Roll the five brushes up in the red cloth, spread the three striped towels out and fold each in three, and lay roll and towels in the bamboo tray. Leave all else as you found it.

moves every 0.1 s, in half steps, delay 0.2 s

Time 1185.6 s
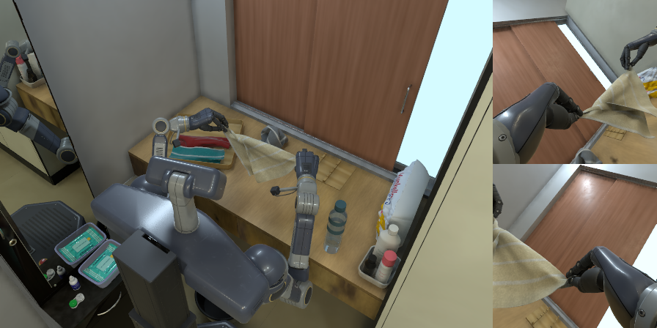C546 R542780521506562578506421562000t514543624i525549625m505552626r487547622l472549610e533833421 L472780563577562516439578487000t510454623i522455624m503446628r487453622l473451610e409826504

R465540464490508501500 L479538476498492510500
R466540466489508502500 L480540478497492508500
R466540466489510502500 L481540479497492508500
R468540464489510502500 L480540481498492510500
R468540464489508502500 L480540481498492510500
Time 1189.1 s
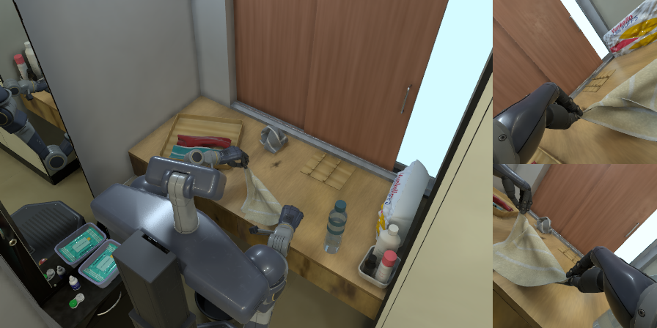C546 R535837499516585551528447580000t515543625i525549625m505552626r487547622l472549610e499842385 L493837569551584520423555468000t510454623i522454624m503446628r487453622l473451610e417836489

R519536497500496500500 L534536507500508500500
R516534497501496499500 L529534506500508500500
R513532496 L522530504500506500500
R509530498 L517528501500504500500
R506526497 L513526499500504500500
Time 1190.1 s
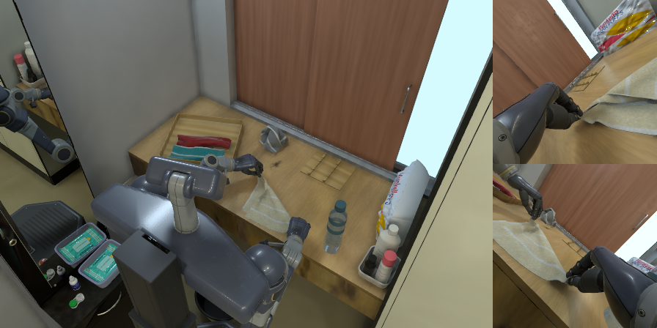C546 R541853499515585551525447581000t515543625i525549625m505552626r487547622l472549610e496841383 L506853572553583515420555477000t510454623i522455624m503446628r487453622l473451610e421834494

hold
hold
R500498500
hold
hold
R499500499
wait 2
L501496499t507486494i498505497m501508495r500496500l499497500
L504496499t506502499i500491501m501498497r500493500l498491501
L504496499t505513501i500486501m501491499r500488500l500488500
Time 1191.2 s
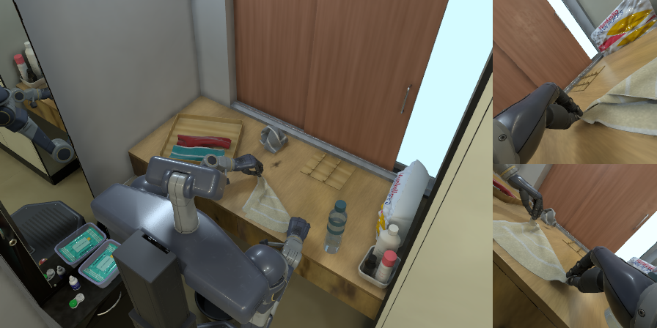C546 R541853499514585551525447581000t515543625i525549625m505552626r487547622l472549610e497841383 L506853572553583515420555477000t510454623i522455624m503446628r487453622l473451610e422834494

L504494499t506508502i500492501m501501497r500495500l500495500
L506494500t507517503i499485501m501495498r501492500l501493499
L506494500t502508501i500493500m500498498r500495500
Lt500509500i500489500m500491500r500491500l500493500
L501496499t499502500i500496500m500496500r500495500l500495500
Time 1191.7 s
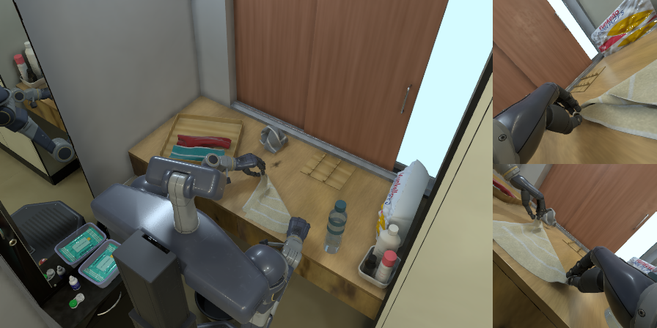C546 R541853499515585551525447581000t515543625i525549625m505552626r487547622l472549610e497841383 L508852572553583515420555477007t515464624i521443625m504442625r487443622l472441610e422833495

L494494497t499508500i500492500m500490500r500490500l500490500
L486492494m500493500r500492500l500491500
L482492492
L482490492
L481486491
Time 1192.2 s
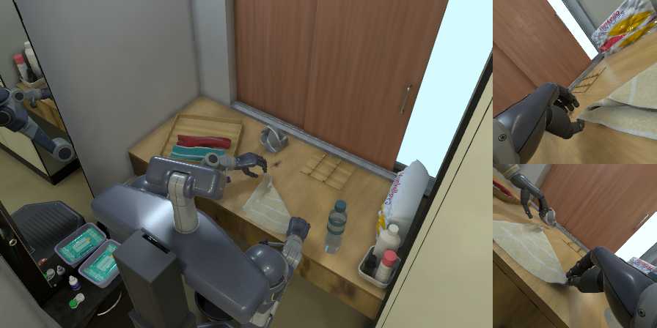C546 R541853499514585551525447581000t515543625i525549625m505552626r487547622l472549610e497841383 L506850572553583515420555477033t515477624i521429625m504429625r487429622l472427609e421834494

L478482490
L478478485
L478474482
L480472472
L482474462
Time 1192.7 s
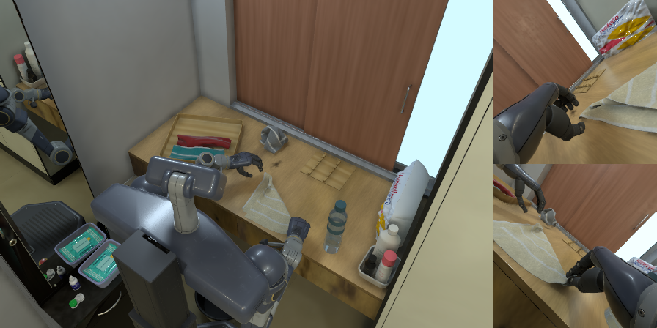C546 R541853499514585551525447581000t515543625i525549625m505552626r487547622l472549610e497841383 L501846569553583515420555477035t515478624i521428625m504428625r487428622l472426609e419835491

L487480450497492497500
L490488439496482496500
L495494429496478496500
L498498421496480496500
L500502419496480496500
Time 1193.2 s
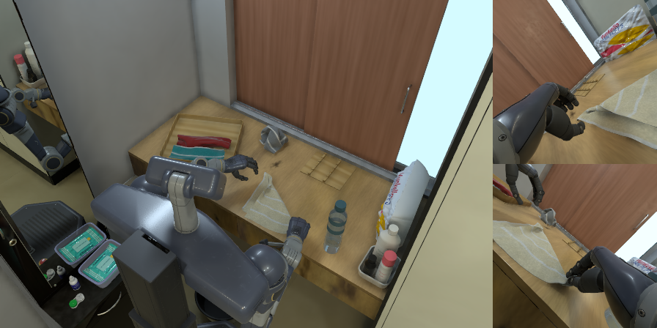C546 R541853499515585551525447581000t515543625i525549625m505552626r487547622l472549610e497841383 L497841556554582519424557469035t515478624i521428625m504428625r487428622l472425609e418841474

L500506419496478496500
L498508423496478496500
L498506435496480496500
L498504462499488499500
L499502487
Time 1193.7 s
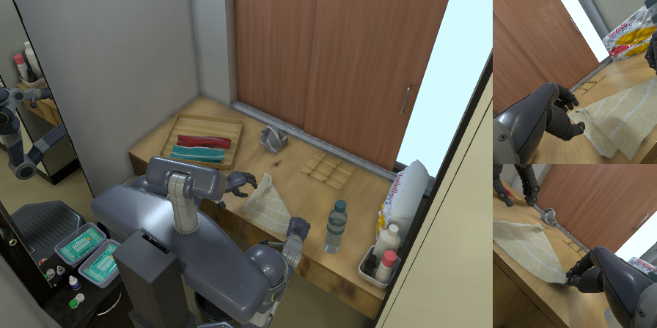C546 R541853499514585551525447581000t515543625i525549625m505552626r487547622l472549610e497841383 L496842535552581526434558452035t515478624i521428625m504428625r487428622l472425609e419842444

Le491502505
hold
Lt500499500m500501500r500502500l500501500e488500505
L495502483499496499500t500496499l500502500
L495510462499490499500t500499500r500501500l500501500
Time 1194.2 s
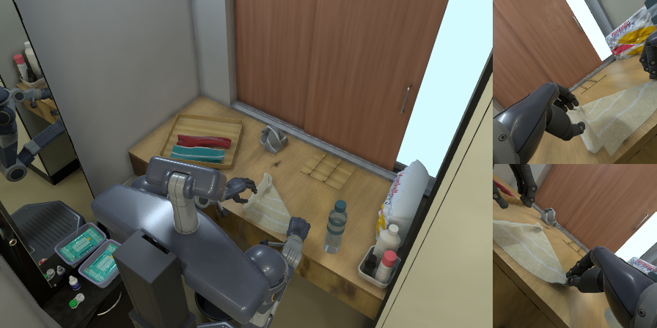C546 R541853499514585551525447581000t515543625i525549625m505552626r487547622l472549610e497841383 L496843533552581528436558450035t515478624i521428625m504428625r487428622l472426609e417841443

L492516456500486500500t500496499i500501500l500501500
L492516459501484501500t501490498i500505499m500502499
L491518463501484501500t502483496i500508499m500504499
L489518467500486500500t500504501i500500501m500500501
L490518468500486500500m500499501
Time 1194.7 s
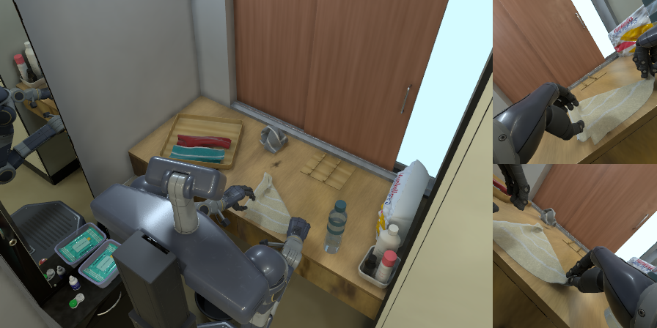C546 R541853499514585551525447581000t515543625i525549625m505552626r487547622l472549610e497841383 L494846523548581534442558443025t515470623i521431625m504430624r487429622l472427609e414836427

R499498499 L492518467500486500500i500496501e493472450
L493512474501490499500
hold
hold
hold
